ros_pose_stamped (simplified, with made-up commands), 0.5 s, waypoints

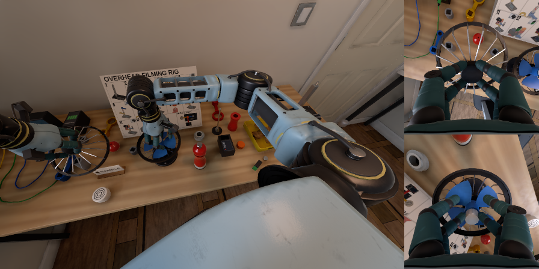R 443 -57 946, 0 0 -100, -58 82 0, 39, tips 19 -28 131, 19 28 131, -19 19 131, -19 -18 130. L 496 196 1038, 37 -3 -93, -9 -100 0, 13, tips 20 14 129, 19 -15 130, -19 -16 130, -19 16 130. Base. Head -31 54. Camera 113 -39 1388, 50 -30 -81, -52 -85 0
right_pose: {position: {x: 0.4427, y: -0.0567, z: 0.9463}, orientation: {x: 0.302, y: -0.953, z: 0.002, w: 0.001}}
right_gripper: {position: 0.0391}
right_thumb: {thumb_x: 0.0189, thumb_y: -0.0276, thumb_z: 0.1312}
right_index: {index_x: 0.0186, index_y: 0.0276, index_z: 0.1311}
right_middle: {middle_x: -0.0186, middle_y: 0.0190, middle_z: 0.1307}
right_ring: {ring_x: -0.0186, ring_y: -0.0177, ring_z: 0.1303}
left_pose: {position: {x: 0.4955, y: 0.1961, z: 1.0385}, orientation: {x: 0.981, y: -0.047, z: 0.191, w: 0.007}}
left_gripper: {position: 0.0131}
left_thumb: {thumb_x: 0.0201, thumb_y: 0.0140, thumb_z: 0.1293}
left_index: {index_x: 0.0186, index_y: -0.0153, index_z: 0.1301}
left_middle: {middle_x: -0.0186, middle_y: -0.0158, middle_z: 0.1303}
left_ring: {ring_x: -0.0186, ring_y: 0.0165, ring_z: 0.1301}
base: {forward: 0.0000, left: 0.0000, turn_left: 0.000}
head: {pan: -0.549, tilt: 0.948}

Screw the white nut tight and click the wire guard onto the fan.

right_pose: {position: {x: 0.4441, y: -0.0504, z: 0.9466}, orientation: {x: 0.170, y: -0.985, z: 0.001, w: 0.002}}
right_gripper: {position: 0.0392}
right_thumb: {thumb_x: 0.0186, thumb_y: -0.0283, thumb_z: 0.1310}
right_index: {index_x: 0.0186, index_y: 0.0282, index_z: 0.1312}
right_middle: {middle_x: -0.0186, middle_y: -0.0047, middle_z: 0.1198}
right_ring: {ring_x: -0.0186, ring_y: 0.0046, ring_z: 0.1202}
left_pose: {position: {x: 0.4969, y: 0.1973, z: 1.0377}, orientation: {x: 0.981, y: -0.047, z: 0.190, w: 0.008}}
left_gripper: {position: 0.0000}
left_thumb: {thumb_x: 0.0181, thumb_y: -0.0074, thumb_z: 0.1188}
left_index: {index_x: 0.0186, index_y: 0.0184, index_z: 0.1092}
left_middle: {middle_x: -0.0186, middle_y: 0.0191, middle_z: 0.1084}
left_ring: {ring_x: -0.0186, ring_y: -0.0182, ring_z: 0.1092}
base: {forward: -0.0003, left: 0.0000, turn_left: 0.000}
